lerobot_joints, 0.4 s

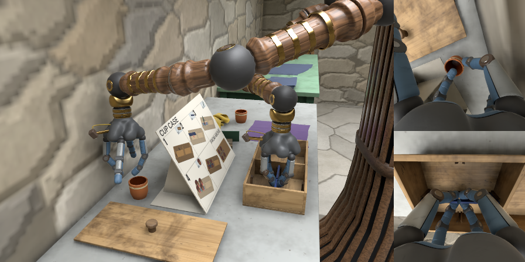R joints -4 55 -99 105 52 -89 -105, 328 236 48, 2 4 -100, -80 -60 -4, 7, tips 0 -13 178, 12 -1 177, -2 13 178, -13 1 178. L joints 33 73 -94 63 68 -87 -135, 818 315 99, -5 20 -98, 98 21 -1, 26, tips 0 23 179, 146 0 158, 0 -23 179, -146 0 158. Torso joints 427. Base. Camera 420 1217 624, 16 -91 -38, -99 -16 -3
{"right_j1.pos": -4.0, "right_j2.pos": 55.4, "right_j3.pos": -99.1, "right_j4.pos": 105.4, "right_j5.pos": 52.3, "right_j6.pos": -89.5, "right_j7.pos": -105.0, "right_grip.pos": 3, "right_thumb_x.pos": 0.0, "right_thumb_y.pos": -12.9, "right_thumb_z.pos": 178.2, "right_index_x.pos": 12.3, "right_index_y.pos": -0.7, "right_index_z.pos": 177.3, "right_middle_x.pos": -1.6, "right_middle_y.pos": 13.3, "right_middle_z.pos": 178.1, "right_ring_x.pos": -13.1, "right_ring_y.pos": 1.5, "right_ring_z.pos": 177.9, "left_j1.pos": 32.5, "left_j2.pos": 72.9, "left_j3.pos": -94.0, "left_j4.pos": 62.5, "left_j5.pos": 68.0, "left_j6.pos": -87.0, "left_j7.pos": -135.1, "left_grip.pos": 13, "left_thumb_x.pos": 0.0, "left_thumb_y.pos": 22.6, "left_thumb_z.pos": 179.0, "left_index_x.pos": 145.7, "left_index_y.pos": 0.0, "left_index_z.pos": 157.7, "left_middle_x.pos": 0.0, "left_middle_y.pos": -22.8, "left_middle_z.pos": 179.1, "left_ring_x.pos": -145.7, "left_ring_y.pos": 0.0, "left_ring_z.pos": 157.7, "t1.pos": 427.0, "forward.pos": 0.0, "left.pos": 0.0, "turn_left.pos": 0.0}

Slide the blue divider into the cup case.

{"right_j1.pos": -4.0, "right_j2.pos": 55.4, "right_j3.pos": -99.1, "right_j4.pos": 105.4, "right_j5.pos": 52.3, "right_j6.pos": -89.5, "right_j7.pos": -105.0, "right_grip.pos": 6, "right_thumb_x.pos": 0.0, "right_thumb_y.pos": -16.2, "right_thumb_z.pos": 178.6, "right_index_x.pos": 15.1, "right_index_y.pos": -0.8, "right_index_z.pos": 177.6, "right_middle_x.pos": -1.5, "right_middle_y.pos": 16.2, "right_middle_z.pos": 178.6, "right_ring_x.pos": -16.3, "right_ring_y.pos": 1.2, "right_ring_z.pos": 178.4, "left_j1.pos": 32.6, "left_j2.pos": 72.9, "left_j3.pos": -94.0, "left_j4.pos": 62.6, "left_j5.pos": 68.0, "left_j6.pos": -87.0, "left_j7.pos": -135.1, "left_grip.pos": 13, "left_thumb_x.pos": 0.0, "left_thumb_y.pos": 22.9, "left_thumb_z.pos": 179.1, "left_index_x.pos": 146.3, "left_index_y.pos": 0.0, "left_index_z.pos": 157.9, "left_middle_x.pos": 0.0, "left_middle_y.pos": -23.1, "left_middle_z.pos": 179.2, "left_ring_x.pos": -146.3, "left_ring_y.pos": 0.0, "left_ring_z.pos": 157.9, "t1.pos": 427.1, "forward.pos": 0.0, "left.pos": 0.0, "turn_left.pos": 0.0}
